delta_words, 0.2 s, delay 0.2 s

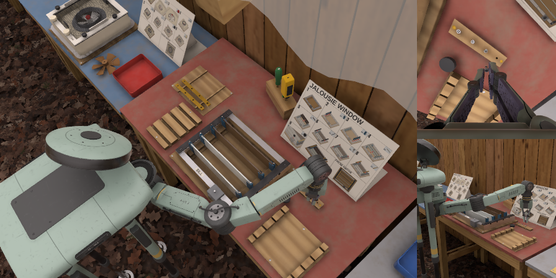R 217 1437 598, 1 100 0, 96 -1 -27, 8. Base. Camera 1520, -11 85 52, 99 12 0

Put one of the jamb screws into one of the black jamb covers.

R left 98 up 16 near 7 ccw 9 tipleft 1 close 8
